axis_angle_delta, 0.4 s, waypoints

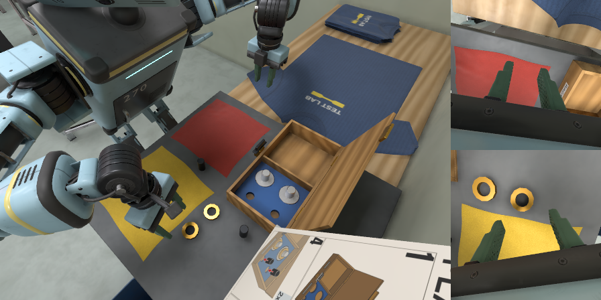R 503 -256 931, 24 9 -97, 33 -94 -1, 64. L 420 234 995, 0 0 -100, 100 -1 0, 36. Base. Camera 718 -310 1464, -38 44 -81, 77 63 -2

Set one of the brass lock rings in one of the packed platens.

right position: 2.3 1.4 -6.0; rotation: -0.44 -0.50 -0.74 0.7
left position: 0.0 0.0 0.0
base: 0.0 0.0 0.0
